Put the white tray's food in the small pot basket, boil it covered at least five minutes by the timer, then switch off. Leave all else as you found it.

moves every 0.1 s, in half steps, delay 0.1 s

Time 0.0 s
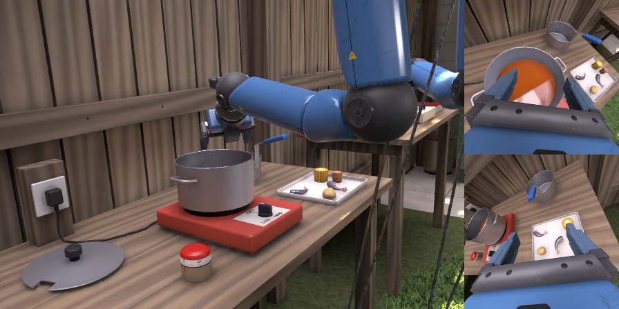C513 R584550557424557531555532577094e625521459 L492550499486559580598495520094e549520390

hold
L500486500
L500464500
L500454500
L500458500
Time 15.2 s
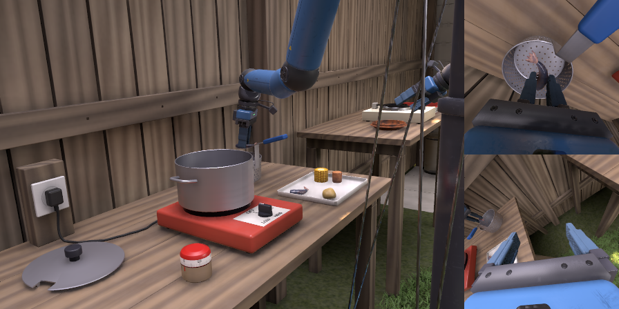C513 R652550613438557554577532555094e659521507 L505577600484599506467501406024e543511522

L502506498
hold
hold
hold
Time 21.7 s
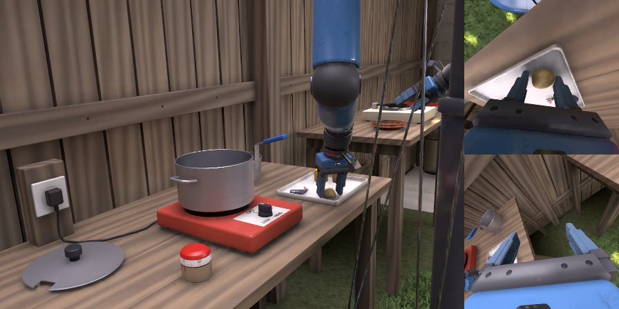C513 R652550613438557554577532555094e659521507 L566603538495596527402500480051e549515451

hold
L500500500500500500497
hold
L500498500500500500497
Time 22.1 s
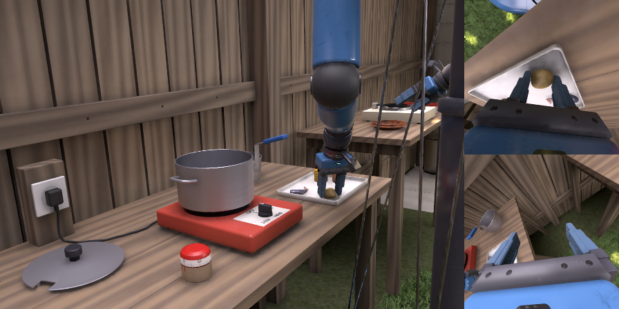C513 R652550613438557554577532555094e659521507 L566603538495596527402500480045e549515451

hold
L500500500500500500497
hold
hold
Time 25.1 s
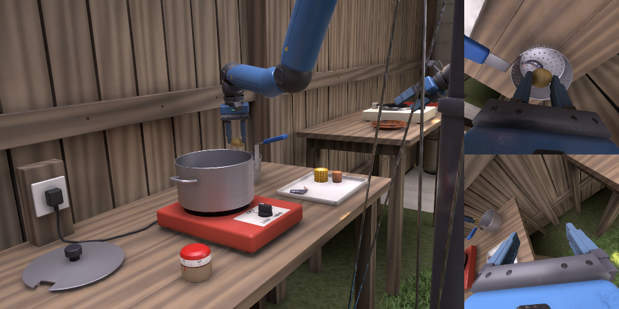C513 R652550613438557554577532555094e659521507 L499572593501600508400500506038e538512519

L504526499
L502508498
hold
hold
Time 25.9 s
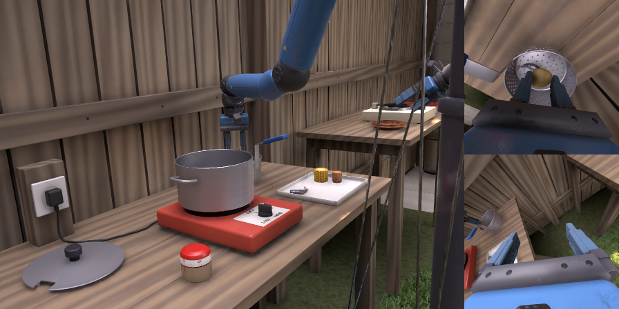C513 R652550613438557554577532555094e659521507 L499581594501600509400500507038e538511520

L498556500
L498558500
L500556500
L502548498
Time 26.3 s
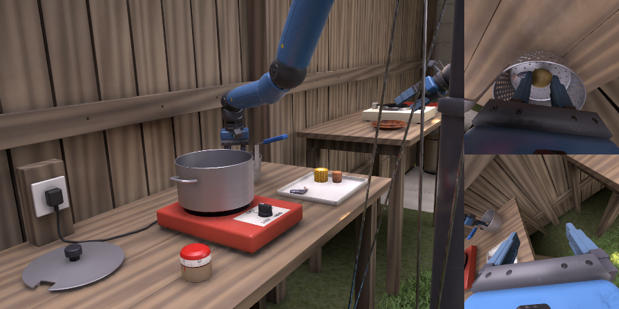C513 R652550613438557554577532555094e659521507 L498594593501600509400500507038e536509523

L500536500500500500510
L500518500
hold
hold
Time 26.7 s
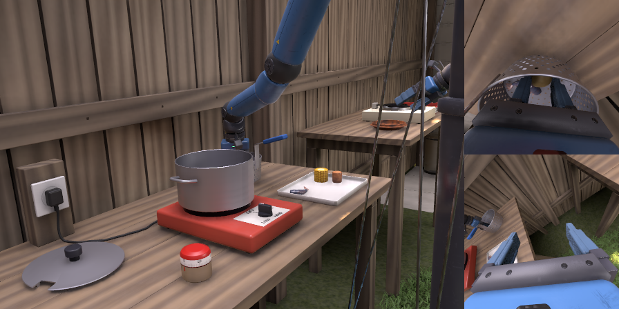C513 R652550613438557554577532555094e659521507 L499602593501600509400500507047e533506527

hold
L500500500
hold
hold
L500474500
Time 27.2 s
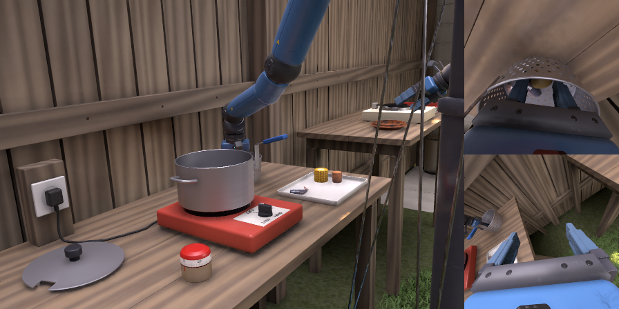C513 R652550613438557554577532555094e659521507 L499602593501600508400500507048e533506527

L500446500
L500420498
L500404498
L503396496500502500500
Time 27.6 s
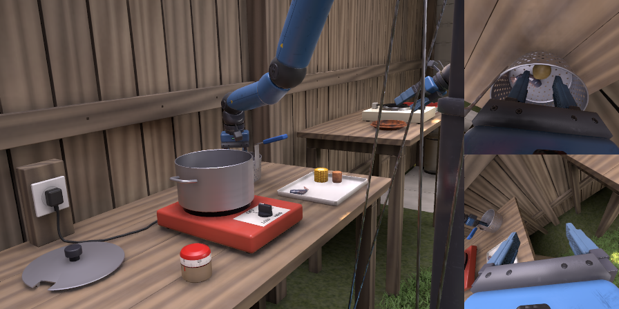C513 R652550613438557554577532555094e659521507 L499589593500600509400500507048e537511520

L509396491500506500500
L524406475502512498500
L538418459502520498497
L553446443504528499500
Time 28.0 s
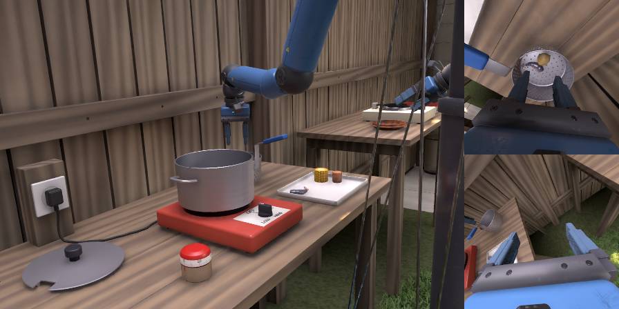C513 R652550613438557554577532555094e659521507 L501569591501599510401500511048e540514515

L564472432505534497500
L567496429505536497500
L564512432505538497500
L562526436505538497500
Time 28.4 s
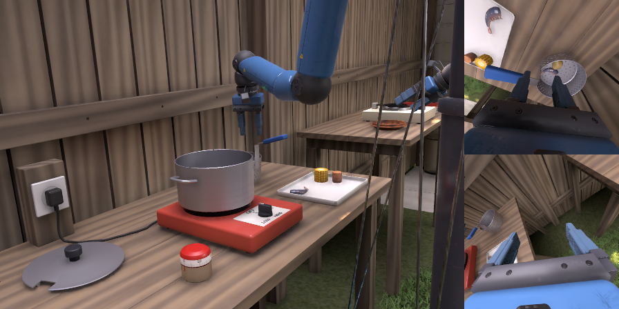C513 R652550613438557554577532555094e659521507 L516562575505599513408500538045e551520497

L559536440505536495497
L557546439505536495500
L555552443505536495500
L552558445505534495500
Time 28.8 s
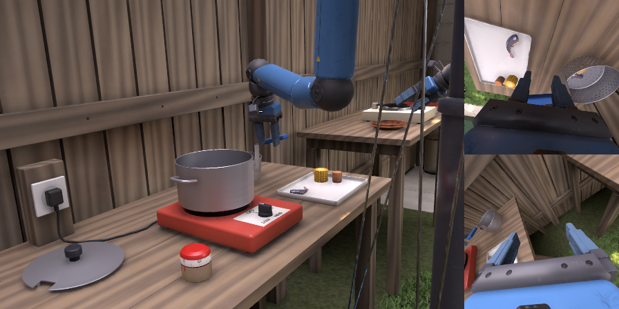C513 R652550613438557554577532555094e659521507 L527570563512598515420501560042e558522485

L550562447505534495500
L548560448505532497500
L543552454505530497500
L533540464503524496500
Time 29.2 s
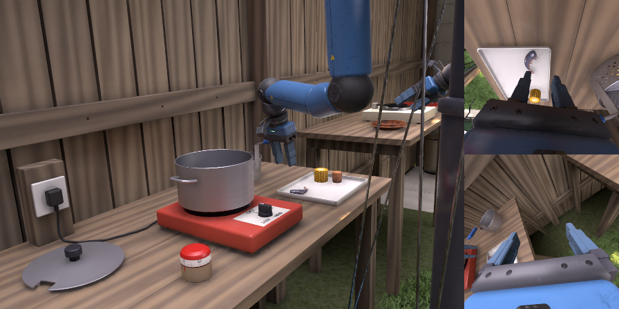C513 R652550613438557554577532555094e659521507 L538583552519597514438500578042e564521472

L522528475502516498500
L512514490
L505504497
hold
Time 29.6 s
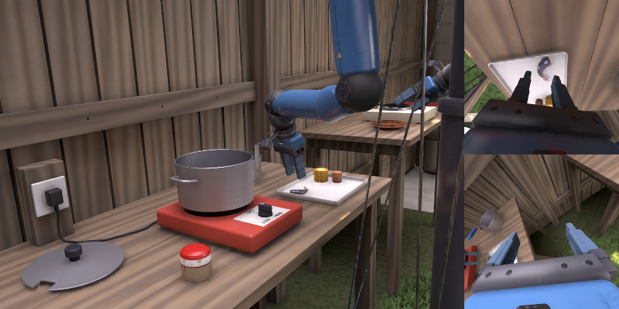C513 R652550613438557554577532555094e659521507 L544589546522597513449500586042e566520467

hold
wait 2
L502512500500492498500
L504528501500484498500
L508542503500484500500
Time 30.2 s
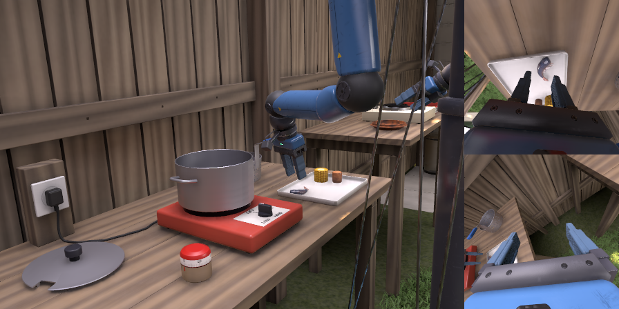C513 R652550613438557554577532555094e659521507 L544591546522596514445500583042e566520467

L509550505500488500497
L509548505500492500500
L507538505
L506520503
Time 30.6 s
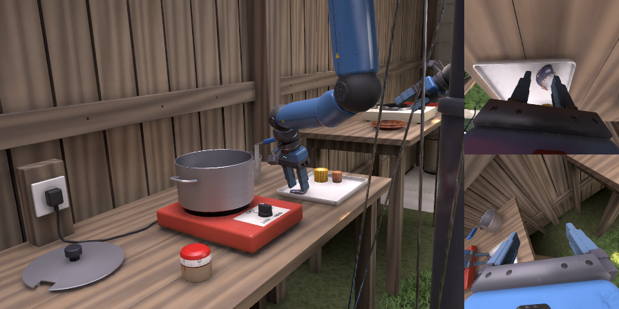C513 R652550613438557554577532555094e659521507 L546601547521596516438500579042e565520468

hold
L500500500500500500497
hold
L500500500500500500497
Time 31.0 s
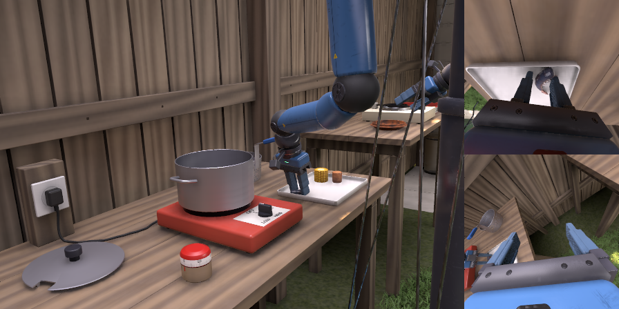C513 R652550613438557554577532555094e659521507 L546603547521596516438500579036e565520469

hold
L500498500500500500497
hold
L500500500500500500497
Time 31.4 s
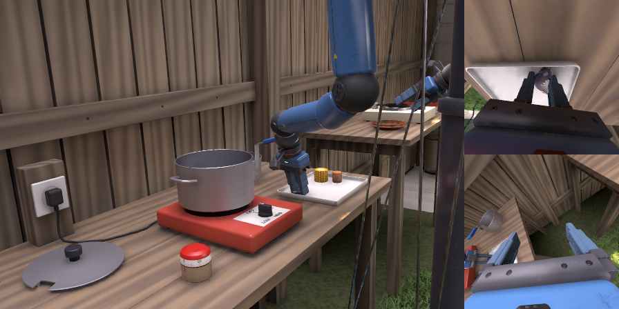C513 R652550613438557554577532555094e659521507 L546603547521596516438500579030e565520469

hold
L500500500500500500497
hold
L500498500500500500497
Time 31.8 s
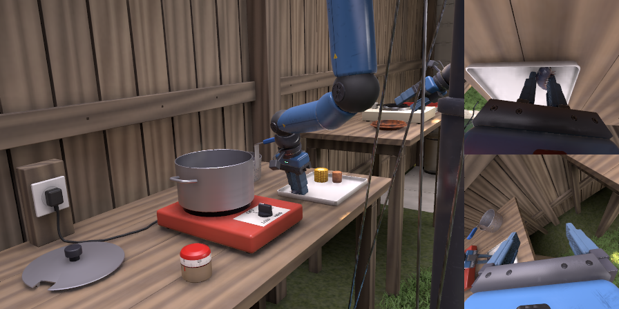C513 R652550613438557554577532555094e659521507 L546604547521596516438500579025e565520469

hold
L500500500
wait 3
L500474500
L500444500
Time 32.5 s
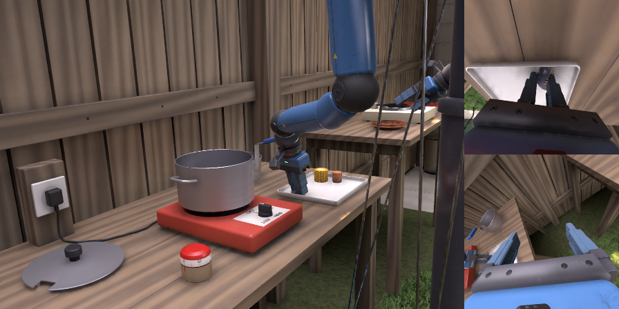C513 R652550613438557554577532555094e659521507 L546603548521597516438500579023e565520469

L500420498
L500404500
L497396504
L493396507502498502500
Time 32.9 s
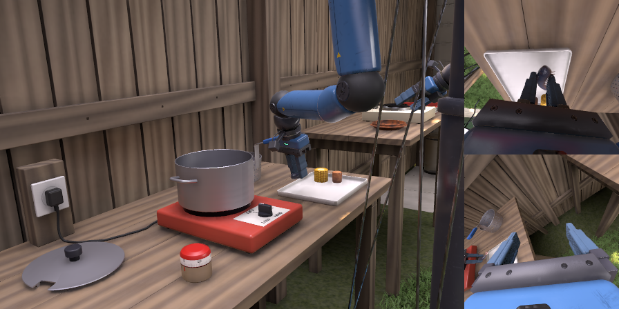C513 R652550613438557554577532555094e659521507 L546587548520597516438500579023e566520466

L481398518503490505500
L469406530505482505500
L455422544507476509500
L446440555508472511500
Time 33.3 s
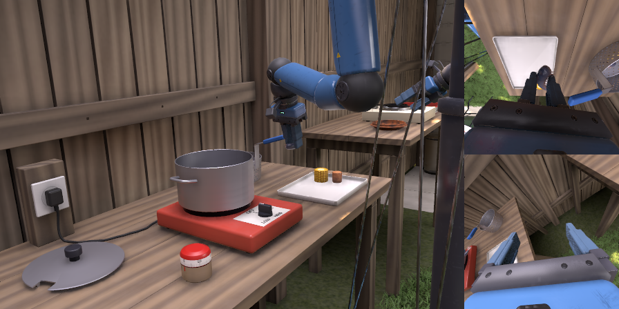C513 R652550613438557554577532555094e659521507 L542565551516597520433496574023e566520467

L441460560510468512500
L437476560510466512500
L437486560510466512500
L437492560509466509500
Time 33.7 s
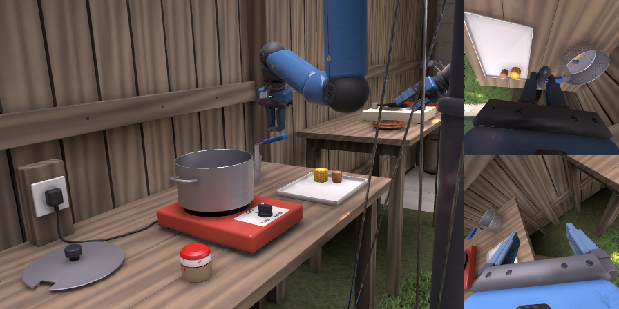C513 R652550613438557554577532555094e659521507 L529555564502596529418485555023e561521477

L437502560505464505500
L435510561504464501500
L437518562503464496500
L439526560501466492500
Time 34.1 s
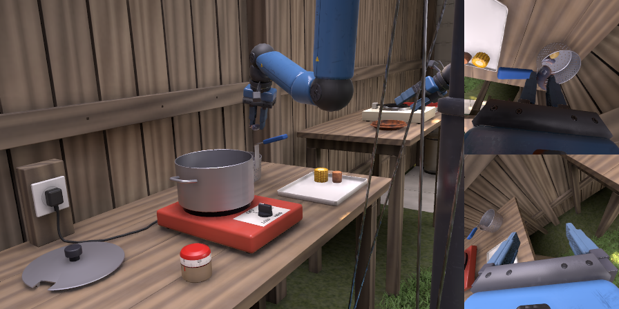C513 R652550613438557554577532555094e659521507 L513556579489594532406480527023e553521493

L441534556499466490500
L444540555500466488500
L446544555498468484500
L446546553498468484500
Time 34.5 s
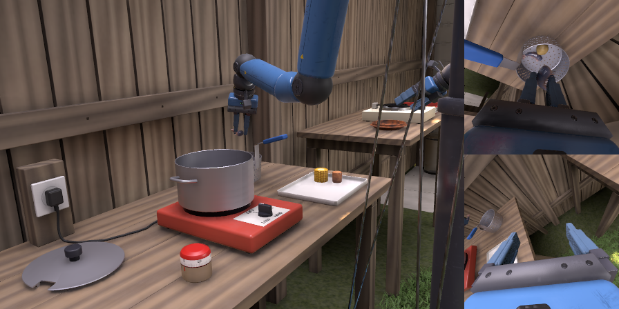C513 R652550613438557554577532555094e659521507 L502563590489595529401487505023e547518504

L451550548498470486500
L460554541498476488500
L476550525499486492500
L493540507
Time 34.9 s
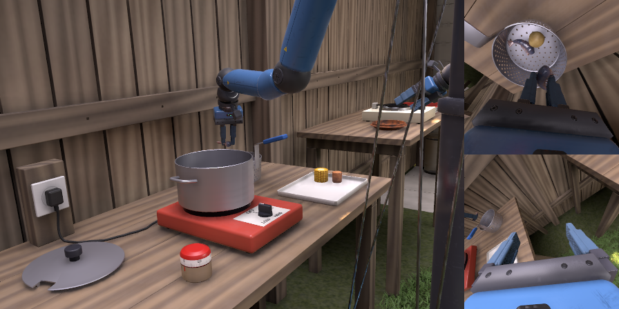C513 R652550613438557554577532555094e659521507 L490575602495597525402499482023e535510520

L502522498
L502506498
hold
hold
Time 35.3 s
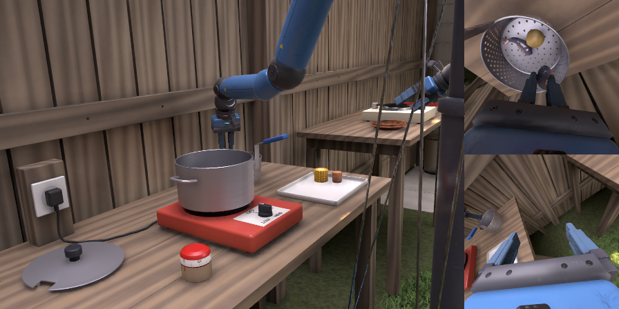C513 R652550613438557554577532555094e659521507 L490580602495597525402500481023e535510521

hold
L502522498500496500500
L502544498500492500500
L502556498500494500500
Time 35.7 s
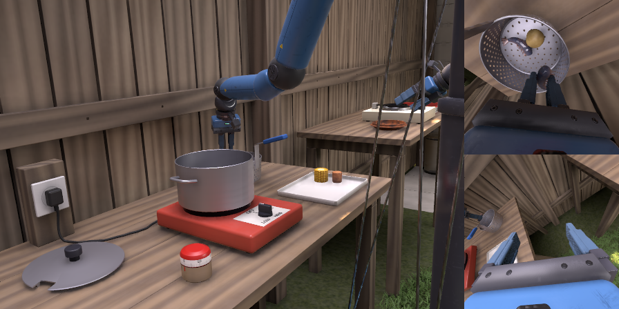C513 R652550613438557554577532555094e659521507 L490582602495597525402500479023e535510521

L502558500500496500500
L500558500
L500556500
L500548500
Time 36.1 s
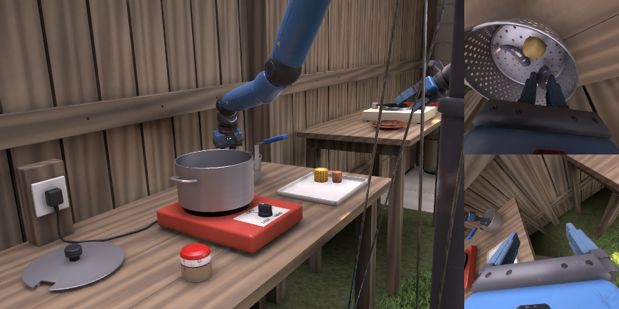C513 R652550613438557554577532555094e659521507 L490595602494597525403500476023e533507525

L500536500500500500510
L500520500
hold
hold
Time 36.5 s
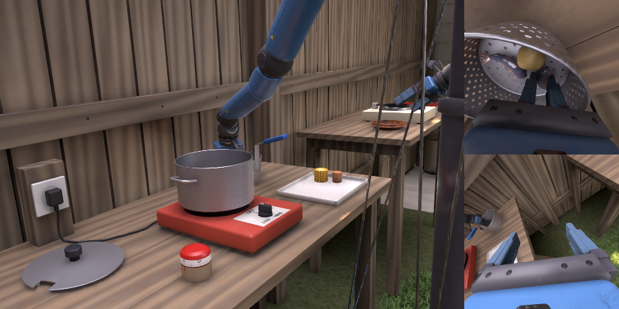C513 R652550613438557554577532555094e659521507 L490603602494597525403500476023e529502531

hold
hold
hold
hold
L500474500
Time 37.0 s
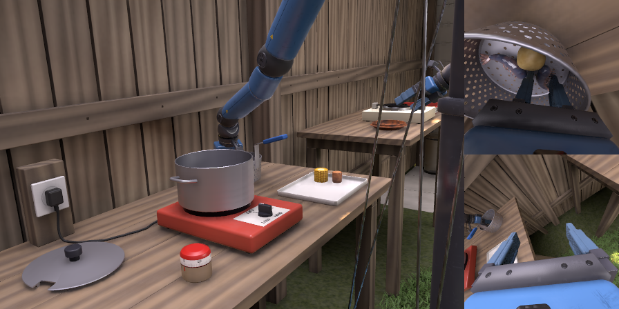C513 R652550613438557554577532555094e659521507 L490603602494597525403500476033e529502531

L502446498
L508422499502500500500
L520408501
L544410502504498499500
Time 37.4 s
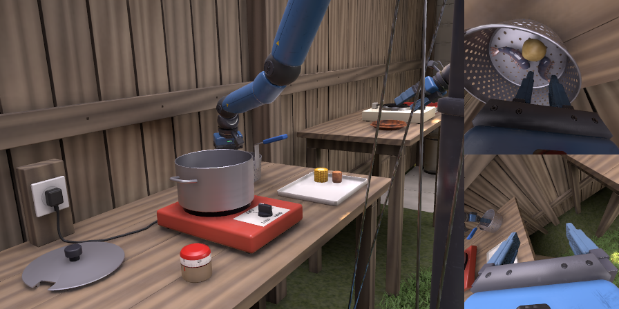C513 R652550613438557554577532555094e659521507 L491590602494596526403500476033e536510521

L568424506506496499503
L584438506508496499500
L592448507508496499505
L598460504508494499500
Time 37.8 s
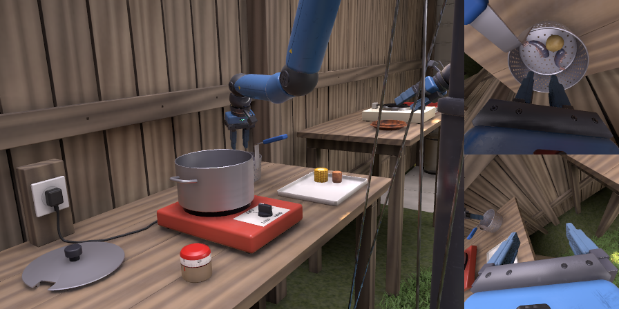C513 R652550613438557554577532555094e659521507 L504576603493595530403501474033e543515514

L603468499508494499500
L602480490506494499500
L602490482504494499504
L601502472502494498500
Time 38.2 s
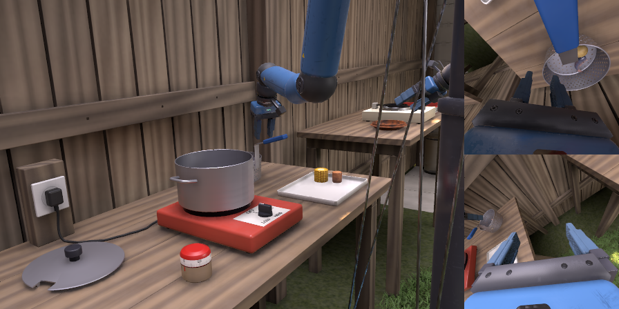C513 R652550613438557554577532555094e659521507 L529568602492593535405503469042e554519503

L598510466500494500500
L595518459498494500500
L591526454498494500500
L586532450496496499500
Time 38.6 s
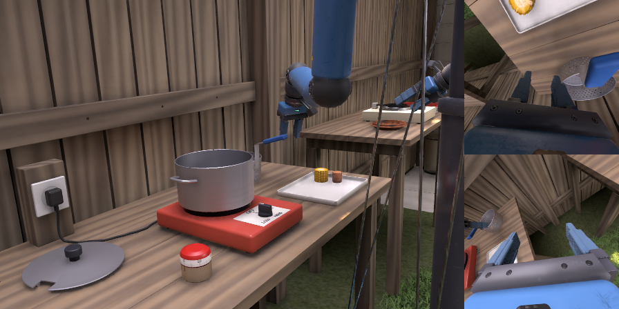C513 R652550613438557554577532555094e659521507 L548570595490593534406503465042e558521495

L582536447496496499504
L582536447496494499500
L582536447494494499505
L578536451494494499500
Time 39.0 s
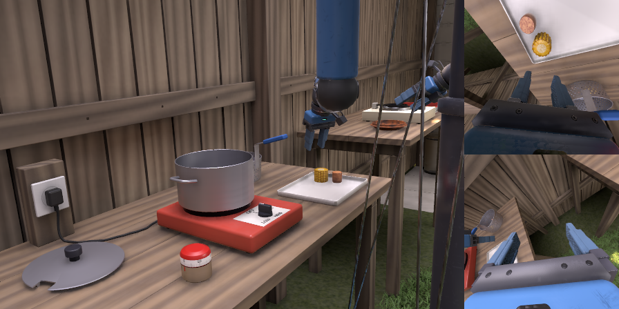C513 R652550613438557554577532555094e659521507 L567578584488594531408502461042e559522487

L569532455496496499500
L553524465496498499500
L536516475496498499500
L518508486
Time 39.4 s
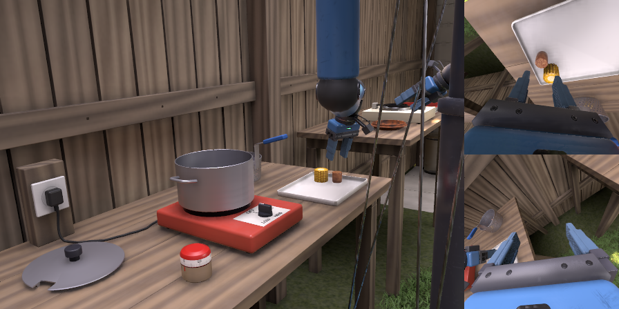C513 R652550613438557554577532555094e659521507 L582585574487595528409500458047e559522484

hold
L500500500
hold
hold
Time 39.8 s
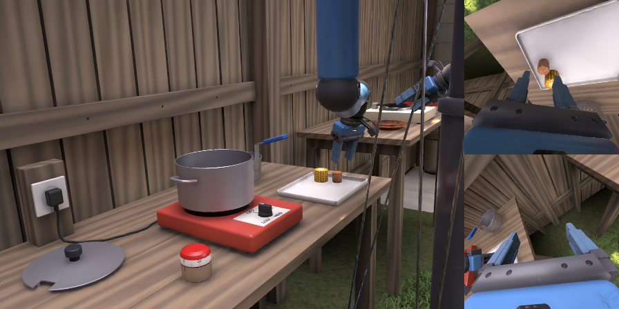C513 R652550613438557554577532555094e659521507 L585586572487595527410500457047e559522484

L498506502500492500500
L497516506500486500500
L495524507500480498500
L493530509500478498500
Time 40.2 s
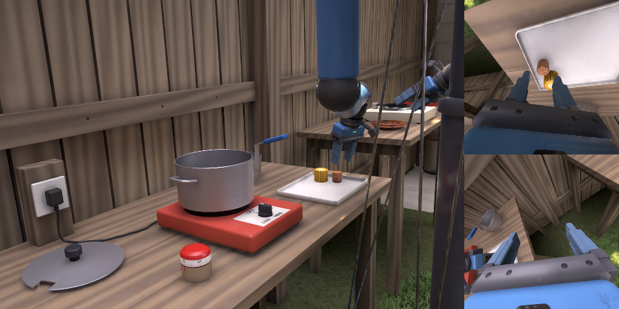C513 R652550613438557554577532555094e659521507 L584588573486595526412500452047e560522485

L491536509500484500500
L492540511500492500497
L493536509
L493530507
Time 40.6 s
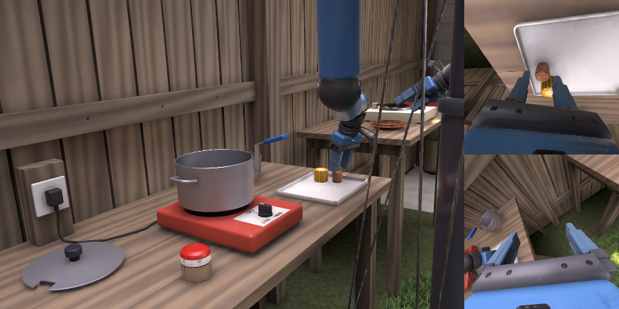C513 R652550613438557554577532555094e659521507 L582597575483596524419500442046e562521490

L497516506500500500497
L500504502
L500500498500500500497
hold
